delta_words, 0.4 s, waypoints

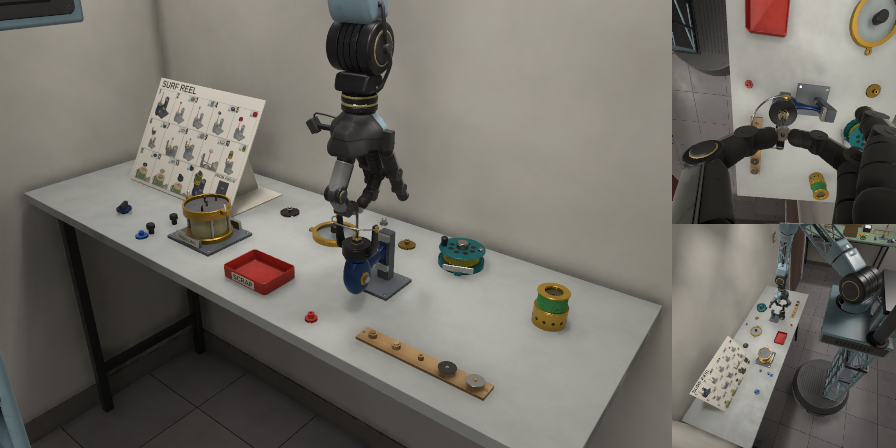R 37 426 936, 0 100 0, 58 0 81, 11, tips 0 -20 158, 30 100 174, 0 15 160, -30 106 172. Base. Camera 619, 0 44 90, 100 0 0

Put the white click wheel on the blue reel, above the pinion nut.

R down 16 close 11t500501500i500500500m500498499r500502499 B500500500
